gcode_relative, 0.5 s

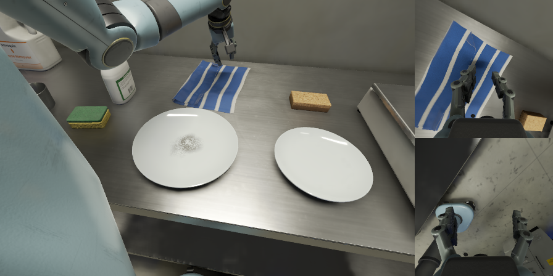R 485 -406 889, 0 0 -100, 0 -100 0, 104. L 561 582 975, 37 22 -90, 86 -45 25, 35. Camera 117 65 1289, 39 55 -73, 82 -58 0

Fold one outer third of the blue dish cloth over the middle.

T1 G91 G1 X0.0 Y0.1 Z0.0
T2 G91 G1 X-52.0 Y-92.4 Z-0.3 A-5.2 B13.1 C-16.0 S37.9
